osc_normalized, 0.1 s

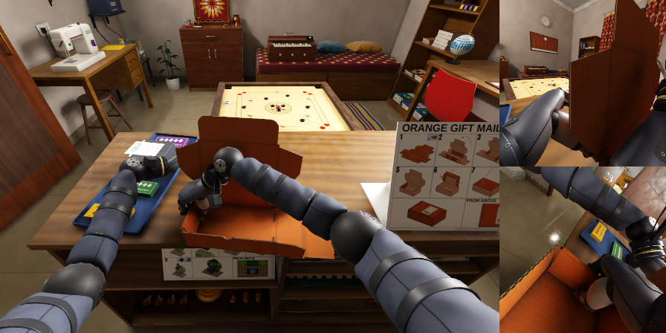R 548 155 20, 0 0 -100, 5 100 0, 10, tips 16 34 124, 20 59 124, 5 58 124, -13 59 120, -27 57 109. L 686 123 78, -5 -81 -59, -85 34 -40, 96, tips 15 12 123, 21 -106 124, 4 -106 125, -13 -106 122, -28 -103 103. Base. Head 0 40. Camera 135 0 556, 77 0 -64, 0 -100 0

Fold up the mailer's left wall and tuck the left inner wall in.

[0.000, 0.000, 0.000, 0.000, 0.000, 0.000, 0.99, 0.000, 0.000, 0.000, 0.000, 0.000, 0.000, 0.000, 0.000, 0.000, 0.000, 0.000, 0.000, 0.000, 0.000, 0.000, -0.030, -0.003, -0.001, 0.000, 0.000, 0.000, -1.00, 0.000, 0.000, 0.000, 0.000, 0.000, 0.000, 0.000, 0.000, 0.000, 0.000, 0.000, 0.000, 0.000, 0.000, 0.000, 0.000, 0.000, 0.000, 0.000, 0.000]
